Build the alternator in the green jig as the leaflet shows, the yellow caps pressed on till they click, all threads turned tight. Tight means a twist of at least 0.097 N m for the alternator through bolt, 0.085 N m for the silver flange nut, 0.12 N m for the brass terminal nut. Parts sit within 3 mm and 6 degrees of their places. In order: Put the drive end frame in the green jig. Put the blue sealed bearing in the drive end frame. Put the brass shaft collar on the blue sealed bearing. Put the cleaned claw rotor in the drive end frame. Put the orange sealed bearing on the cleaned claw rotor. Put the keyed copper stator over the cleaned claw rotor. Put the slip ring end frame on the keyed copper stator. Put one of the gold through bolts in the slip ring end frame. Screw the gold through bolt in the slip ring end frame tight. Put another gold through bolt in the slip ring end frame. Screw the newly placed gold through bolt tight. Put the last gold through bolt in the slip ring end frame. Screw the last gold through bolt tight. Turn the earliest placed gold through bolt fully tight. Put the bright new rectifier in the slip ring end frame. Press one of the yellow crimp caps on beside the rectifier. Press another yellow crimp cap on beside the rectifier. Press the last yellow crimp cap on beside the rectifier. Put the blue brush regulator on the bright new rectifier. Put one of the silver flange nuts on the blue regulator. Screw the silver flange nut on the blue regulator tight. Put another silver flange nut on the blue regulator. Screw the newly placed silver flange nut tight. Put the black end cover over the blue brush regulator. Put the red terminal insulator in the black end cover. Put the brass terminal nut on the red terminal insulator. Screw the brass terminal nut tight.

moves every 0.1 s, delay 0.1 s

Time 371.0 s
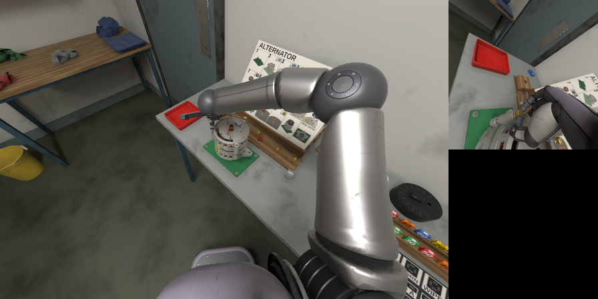C555 R493617363500600500504500600004t514525590i515547592m506536561r491534554e549540301 E494554

Rt501511495i502489493m500500497
Rt501511495i502488492
R499499499500512500500t501512494i501487492m500500497r500500498
R498500499500534500500m500500497r500500498e474503503
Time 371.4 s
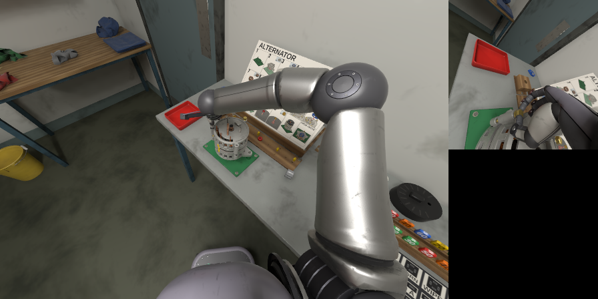C555 R493617363500600500504500600003t514526590i518547592m506536559r491534553e549540301 E494554

R499500499500555500500r500500498
R499500499500567500500t502512494m500500497r500500498
R499500499500572500500e443524506
R498500500500573499500m500500498r500501498
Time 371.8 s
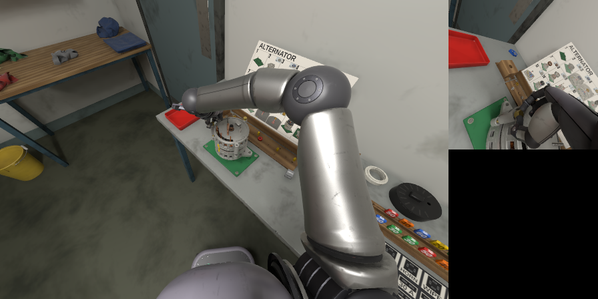C555 R493617363499600499557501582003t513526590i516547592m506536556r491534550e539541303 E494554

R498500500500549499500t502506497i501493496r500500499
R498500501500506499500t501500500i500499500m500500501r500500501e496505500
R499500501500464500500t500498500i500501500
R500500501500439500500t500496500i500503500
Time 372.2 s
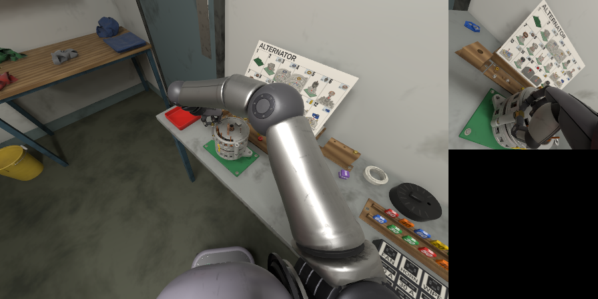C555 R493617362500600499587500550003t513526590i516548592m506536555r491534550e526549303 E494554

R500499499500430501500t500496500i500504499e556474494
R500499498500427500500t500496500i500504500
R500499498500438501500
R500499498501460500500i500502500m500500501
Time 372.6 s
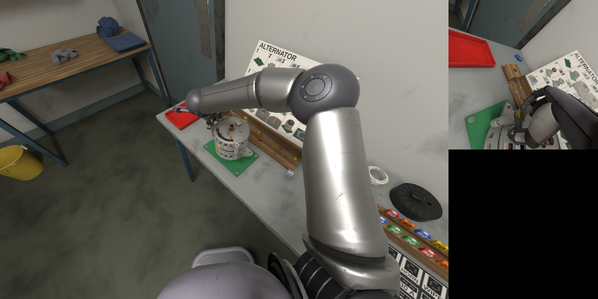C555 R493617363500600499529501596010t513521590i516552592m506536556r491534551e541541302 E494554

Rt501502500i499503500m500500504r500499502
R498499499500494500500t501504500m500500505r500499504
Rm500500505
Rr500500503
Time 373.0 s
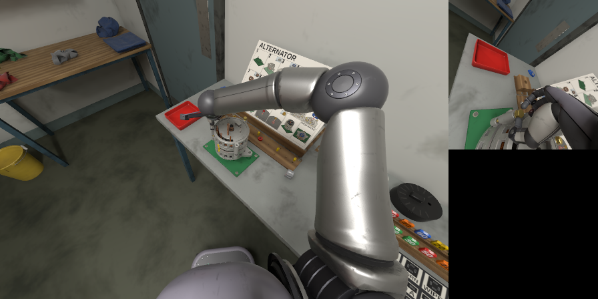C555 R493617362500600500504500600010t514523590i515554592m506536560r492533553e549539301 E494554

hold
hold
R499499498501496500500e505502501
R498499498501492500500t500503500i500495499m500500501
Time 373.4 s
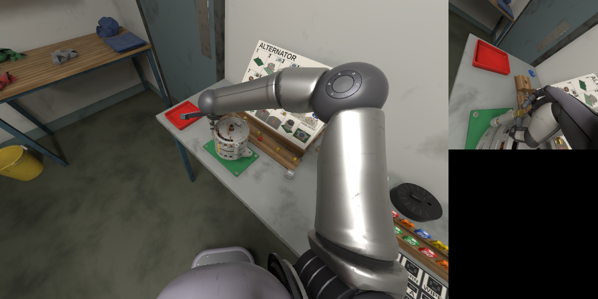C555 R493617363500600500504500600009t514524590i515555592m506536562r491533555e549540301 E494554

R499499498501492500500t500504500
Ri500495500
Rt500498500i500495500
R499499499i500495500
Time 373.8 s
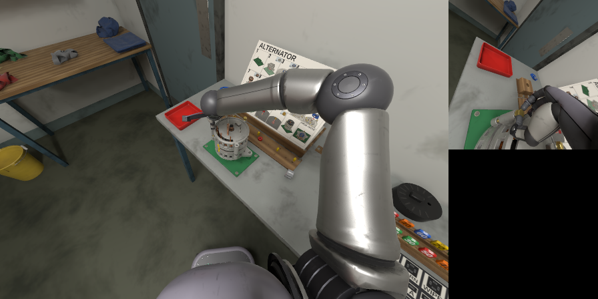C555 R493617362500600500496499600004t514526591i515550592m506536562r491533555e551540301 E494554

Rt500501499i500498499
Rt501507497i501494496m500500498r500501498
Rt501512495i502491494m500500497r500500497
R499499498500504500500t501512494i502489493
R499499498500524500500t502513494i503487492m500500497r500500498
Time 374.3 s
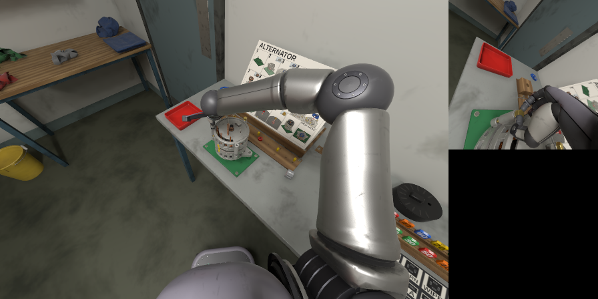C555 R493617362500600500496500600003t514526590i515548592m506536561r491534554e552540301 E494554

R499499499500548500500m500500497r500500498
R498499499500567500500r500500498e445508504
R499499499500575500500m500500497r500500498
R499499499501578500500e441531507
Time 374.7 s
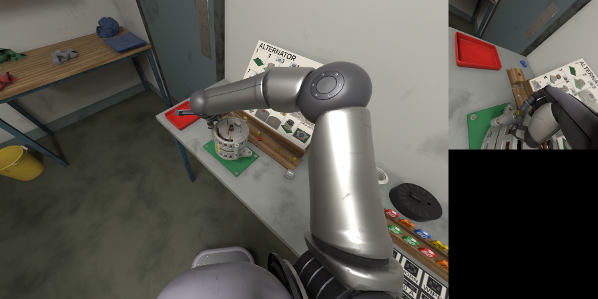C555 R493617362500600500535500593003t514527590i515548592m506536557r491534551e542540302 E494554

R498499499500571500500t502510496i502490495r500500499
R498499499500532499500t501504498i501497498m500500501
R498499500500486500500t501499500i500501500r500500501e509493499
R499500500500449500500t501497500i500502500
